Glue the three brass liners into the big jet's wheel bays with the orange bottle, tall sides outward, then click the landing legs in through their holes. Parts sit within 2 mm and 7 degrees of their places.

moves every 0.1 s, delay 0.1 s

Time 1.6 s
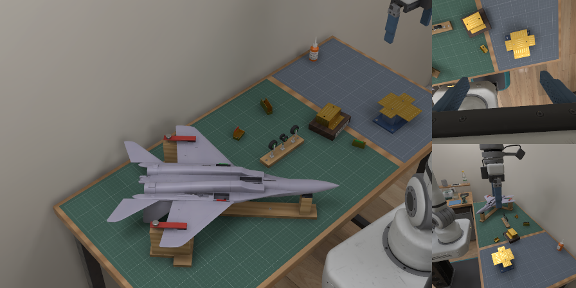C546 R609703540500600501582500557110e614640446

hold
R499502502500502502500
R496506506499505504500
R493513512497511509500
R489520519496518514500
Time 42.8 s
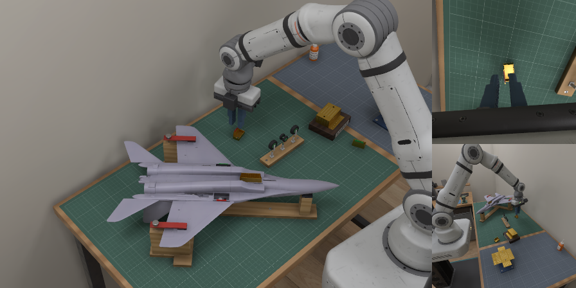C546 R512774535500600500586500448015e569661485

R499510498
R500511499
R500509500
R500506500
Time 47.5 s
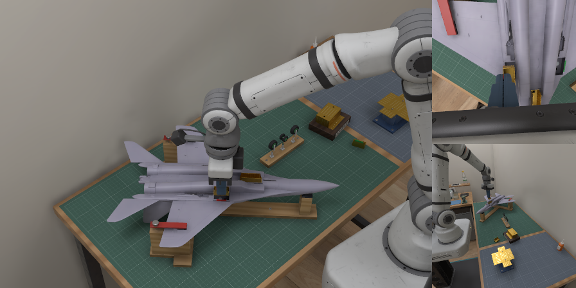C546 R501749457500600499505501600000e583645448

R500501501
R500502501
R500504501
R500505501
R500505501
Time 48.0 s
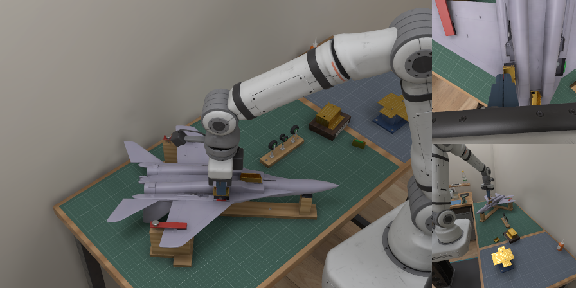C546 R501750457500600499505501600000e582646449

R500505501
R500505501
R500505501
R500505501
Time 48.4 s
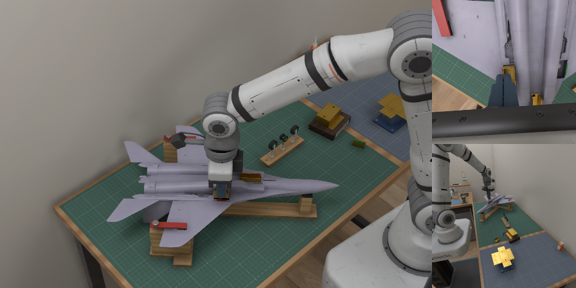C546 R501752458500600499505501600000e581646449

R501505500
R500505500
R500506500
R500506500
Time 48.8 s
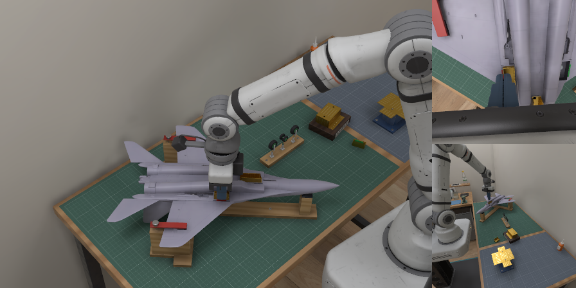C546 R501755458500600499505501600000e580646449

R500505500
R500504500
R500504500
hold
R500500500
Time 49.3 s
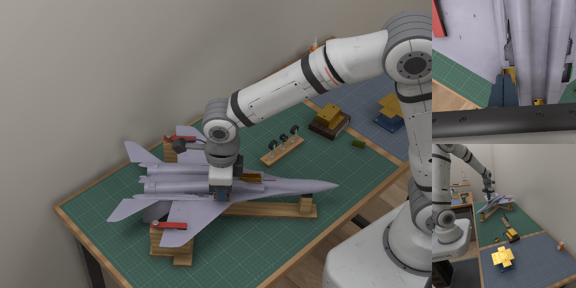C546 R501756458500600499505501600000e579647449

hold
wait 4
R500500500500500500513
hold
hold
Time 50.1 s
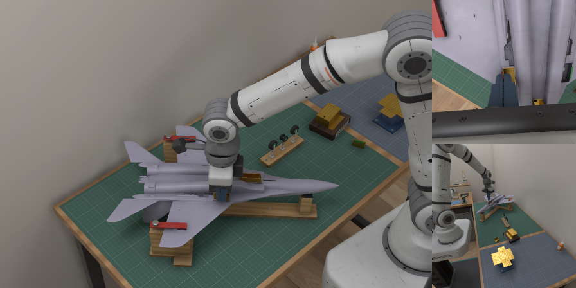C546 R501756458500600499505501600000e580647449

hold
hold
hold
R500497500
R500494500
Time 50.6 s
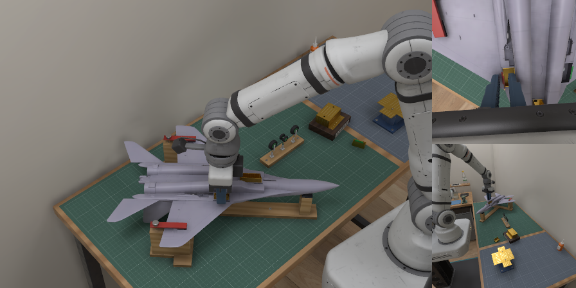C546 R501756458500600499505501600013e580647449

R500488500
R501484501500502500500
R504480504500505500500
R510480508500509500500
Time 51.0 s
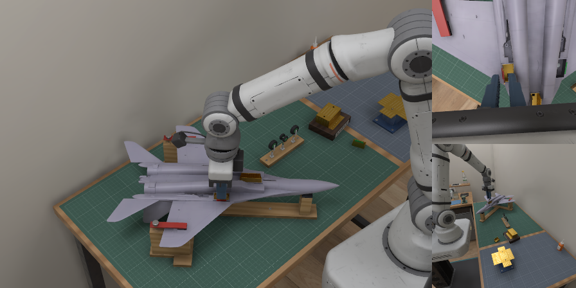C546 R502751458500600499507501600013e582646449

R516482512500515499500
R522485517500522499500
R528490522500529499500
R534496526500534499503
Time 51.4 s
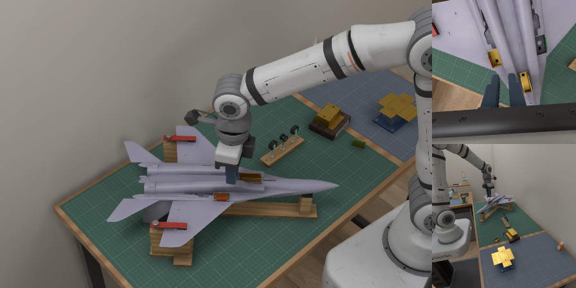C546 R508744464500600499530501595013e589644449

R539503528501538499500
R540507529501541499500
R541509529501543499500
R540509529501543499500
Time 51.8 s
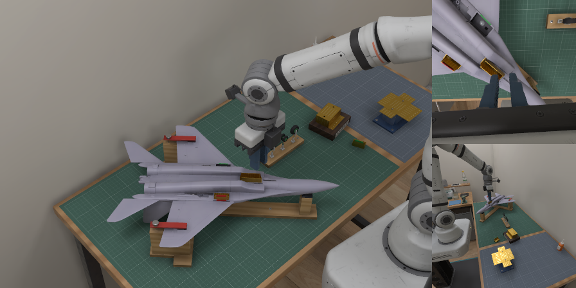C546 R524745475501600499575500566016e600641449

R540509529501543499500
R539508528501543499500
R538508527501543499500
R538508527501543499500
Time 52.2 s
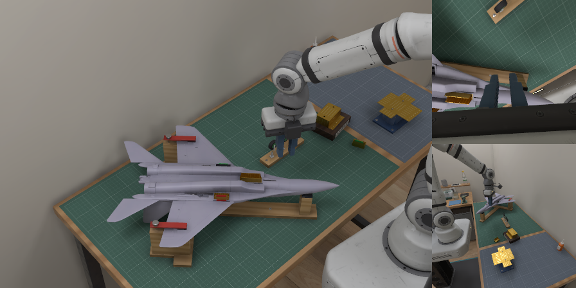C546 R540749486501600498599499512016e607641448

R537508527501543499500
R536508527501543499500
R535508526501543499500
R535508526501543499500
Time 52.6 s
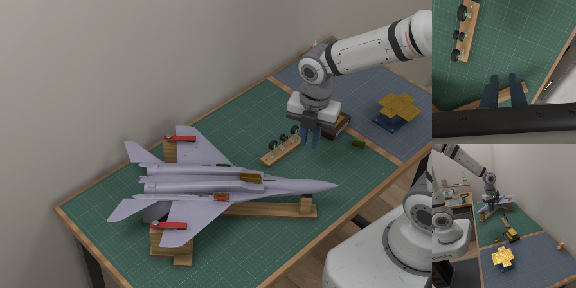C546 R555752497501600498588498453016e611640447

R535507526501543500500
R535508526501543499500
R535508526501543499500
R535508527501542499500
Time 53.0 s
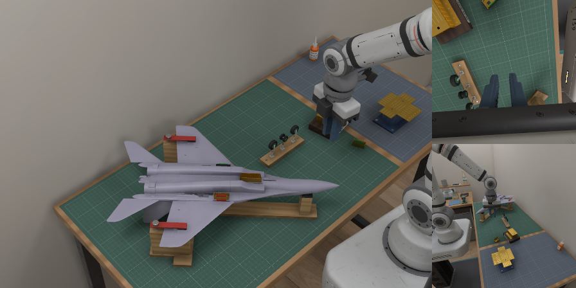C546 R569756507500600498546498411016e612640447

R535508526502542499500
R533510525502540499500
R530513522501536499500
R526517520501530500500
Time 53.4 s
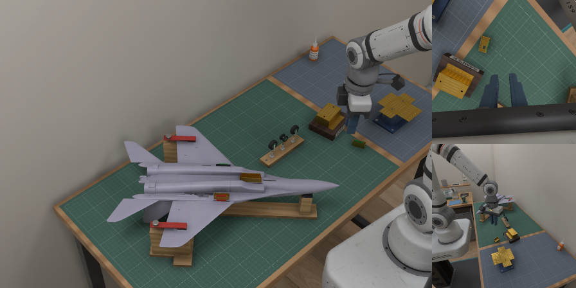C546 R583759517500600499491499400016e611640451

R520520515501524500500
R515521511501518499500
R509520507500511499500
R505518504500506500500
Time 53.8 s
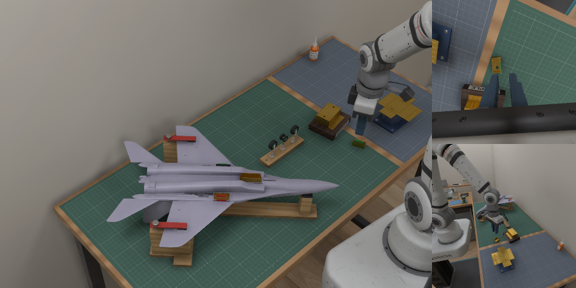C546 R591767523500600500460500408016e610641459

R502514501
R501510500
R500506500
hold
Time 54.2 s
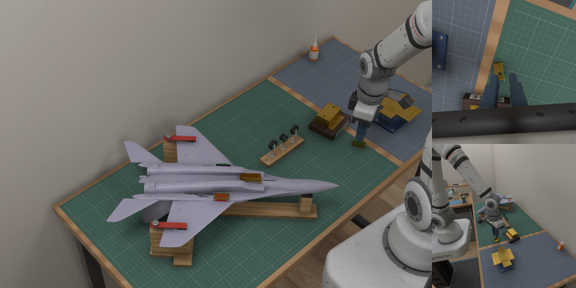C546 R592773523499600500457499410016e609643465

hold
hold
R500502500
R500505500
R500508500500499500500
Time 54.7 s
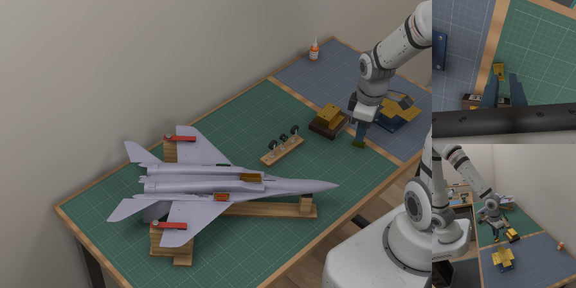C546 R592773523499600500457500410016e608643466

R500510500
R500511500
R500510500
R500507500
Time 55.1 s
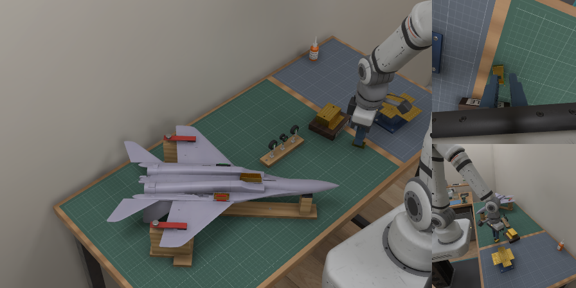C546 R592777523500600500458500409016e607644470

R500504500
hold
hold
R500500500500500499484
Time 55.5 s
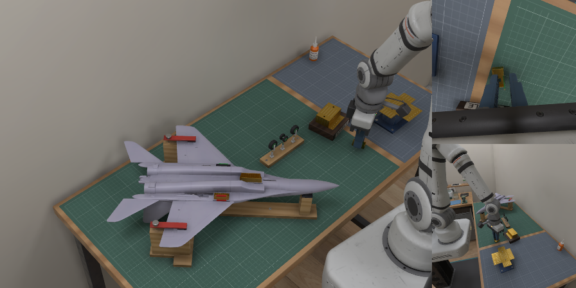C546 R592779523500600500458500409016e607644471

hold
R500500500500500500500
hold
hold
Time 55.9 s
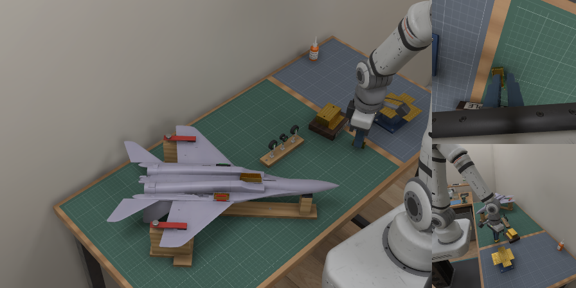C546 R592779523500600500458500409005e607644472

hold
hold
hold
R500497500
R499494500
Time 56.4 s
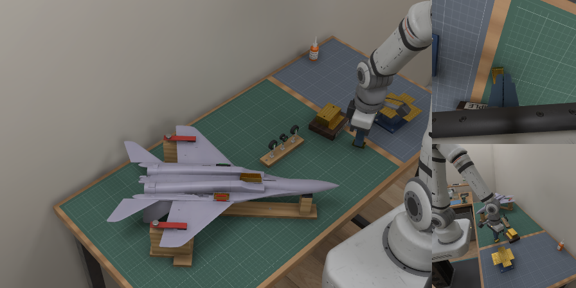C546 R592779523500600500458500409000e607644472

R497490499500497500500
R494488498500492500500
R489486496500486500500
R484484493500481500500
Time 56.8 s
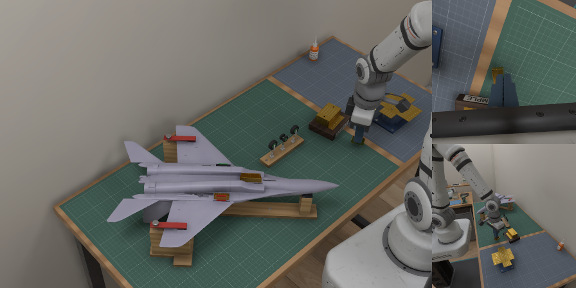C546 R590775523500600500465500407000e607643468

R478483490499474500500
R473483489499467500500
R469486487499461500500
R466487485499458500500
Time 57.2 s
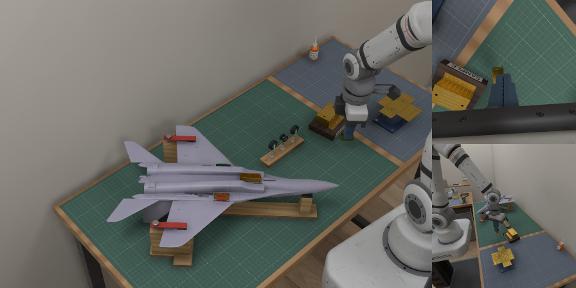C546 R581768519501600499503499400000e607642462

R464488484499456501500
R463488484499455501500
R463488484499455501500
R463488483499456500500
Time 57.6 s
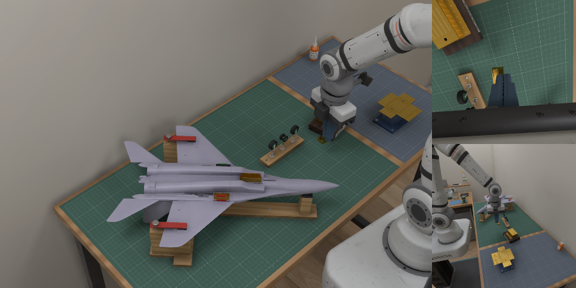C546 R566764513501600499560499420000e606641458

R463488483499456500500
R462488484499455501500
R462488484498455501500
R462488483499455501500
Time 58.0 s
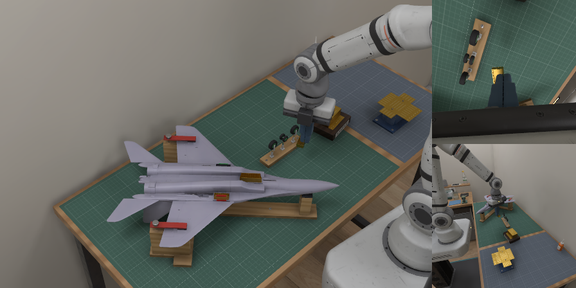C546 R551759506501600499595498470000e603642456

R461488483499456501500
R460487483499456501500
R460487483499455500500
R459487483499455501500
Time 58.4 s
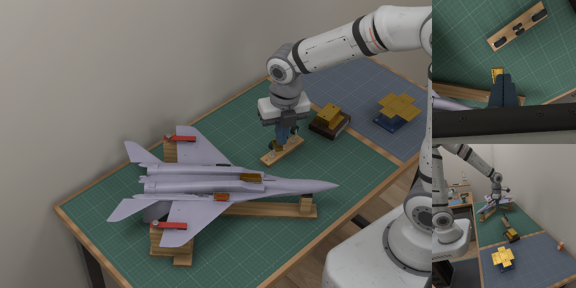C546 R535754499501600499595499531000e599642456

R459487482499455501500
R459487482499456501500
R460489482499457501500
R462492483499460501500
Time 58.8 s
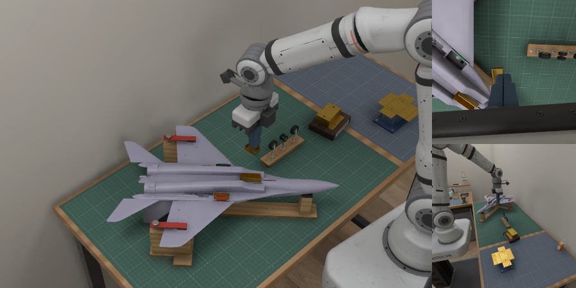C546 R519749492501600500559499581000e592643456

R467496485500465501500
R473499487500471501500
R480502490500478501500
R485504493500485501500
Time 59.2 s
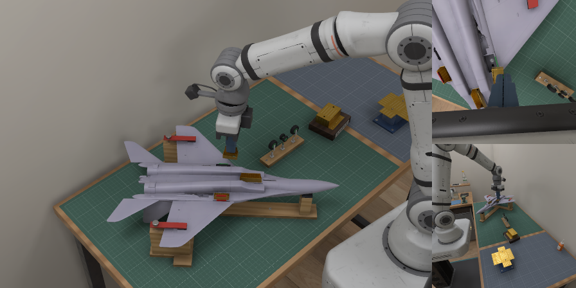C546 R506747486501600500516500599000e584646457

R491506496500491501500
R496506498
R500505500
R500502500
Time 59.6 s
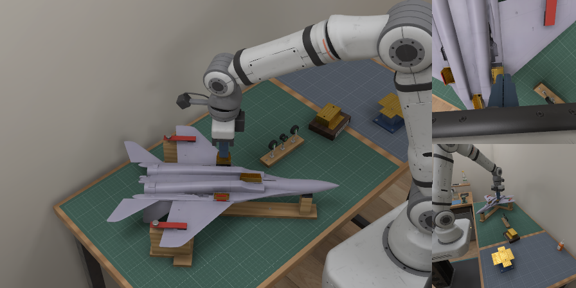C546 R503750485500600500505500600000e581647457

R500500500500500500500
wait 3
R500501499
R500503499
R500505498
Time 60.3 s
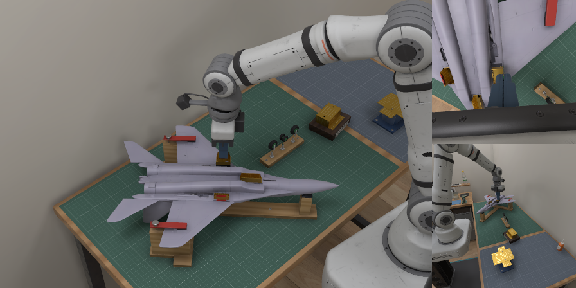C546 R503750485500600500505500600000e580647457

R500505498
R499505499
R499505499
R500506500
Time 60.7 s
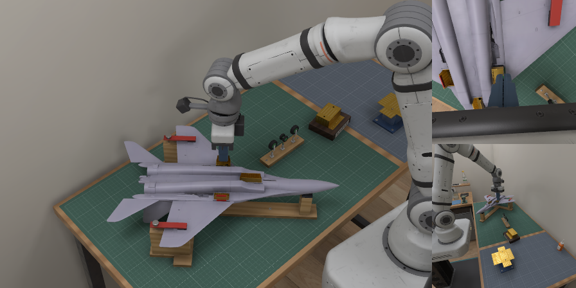C546 R502752484500600500505500600000e579647457

R500506500
R500505500
R500505500
R500506500
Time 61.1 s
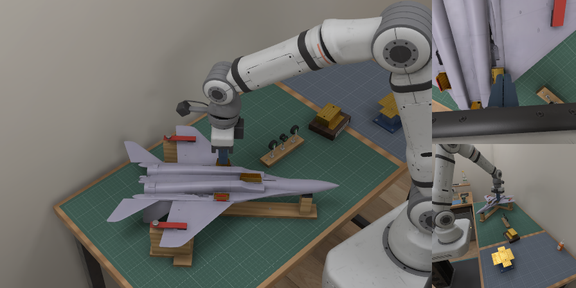C546 R502754484500600500505500600000e578648457

R500506500
R500504500
R500503500
hold
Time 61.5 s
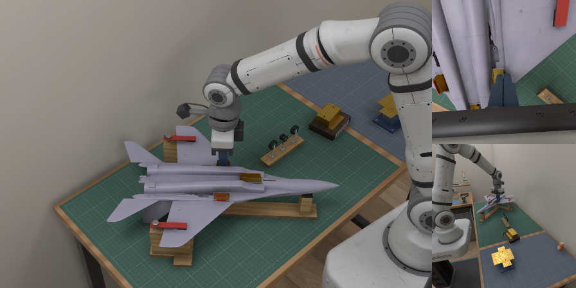C546 R502756484500600500505500600000e578648458

hold
R500500500
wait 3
R500500500500500500513
hold
hold
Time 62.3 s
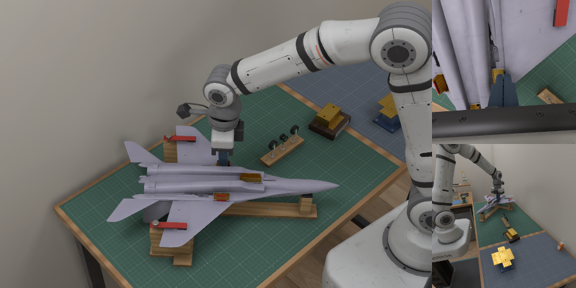C546 R502756484500600500505500600000e578648458

hold
hold
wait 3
R500499500
R500497500
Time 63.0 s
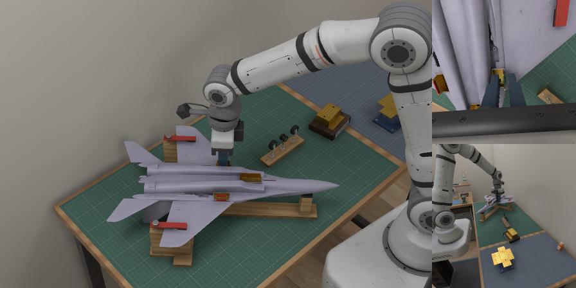C546 R502756484500600500505500600013e578648458

R500491500
R500486500500499500500
R503482503500497500500
R508482508500495500500
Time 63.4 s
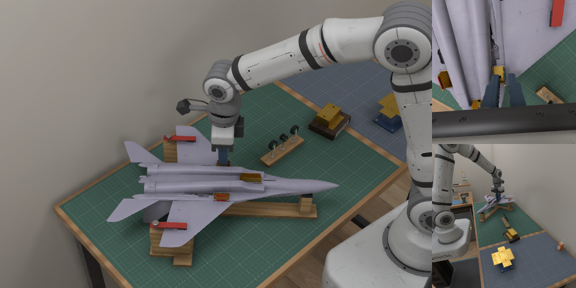C546 R502752484500600500504500600013e579647457

R515484515500492500500
R521489520500488499500
R527495526500483499500
R533502532499480499516
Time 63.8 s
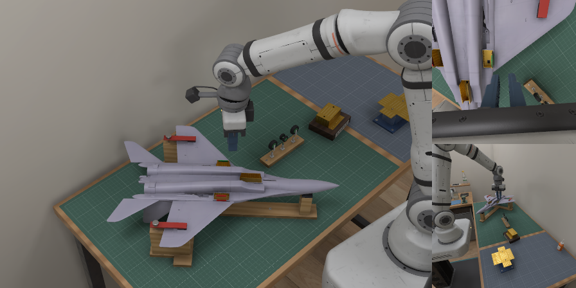C546 R509747490500600500491500600013e585646457

R540510537499477500500
R544516540500475500500
R544520539500475500500
R540521536500477500500
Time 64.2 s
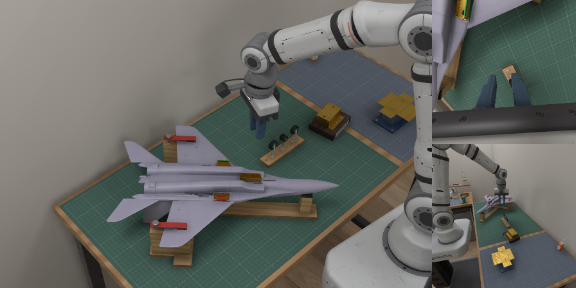C546 R525751505500600499460501592027e591644460

R534521530500481500500
R529520524501484500500
R522518517501488500500
R515515512501492500500
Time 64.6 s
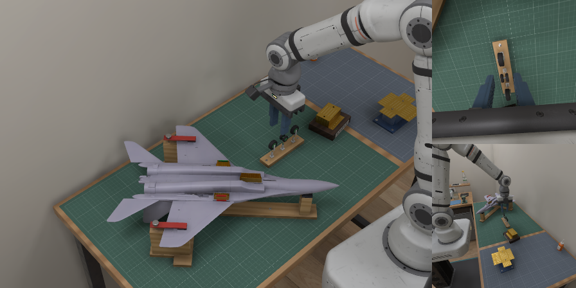C546 R538759517500600499438500578029e593645465

R508512507500496500500
R504508503500498500500
R501504501
hold
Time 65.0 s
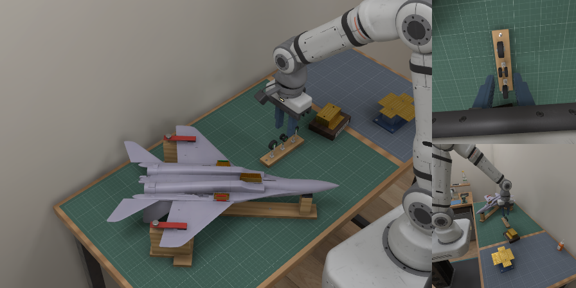C546 R542764519500600499434500575029e592645468

hold
R499502499
R499505499
R499509499
R500511499501499499500
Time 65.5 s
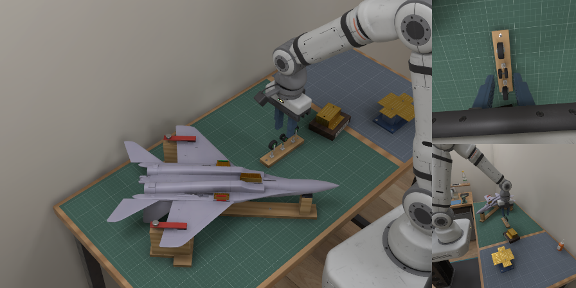C546 R541765519500600500434500575029e592646468

R500511499
R500510499500500500500
R500507500
R500504500
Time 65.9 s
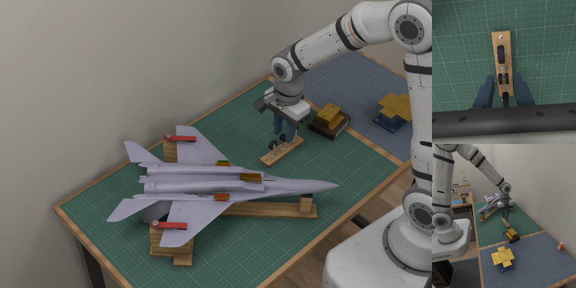C546 R541769519500600500433500574029e589647470

R500502500
hold
hold
R500499500500500500471
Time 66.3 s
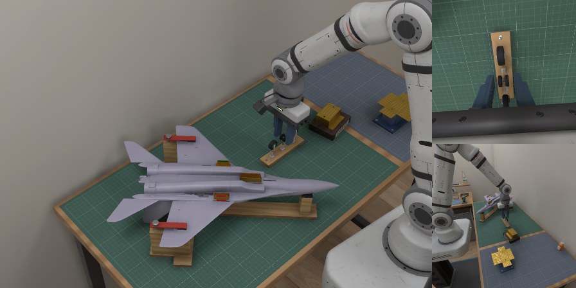C546 R541770519500600500433500574029e589647471

hold
hold
hold
hold
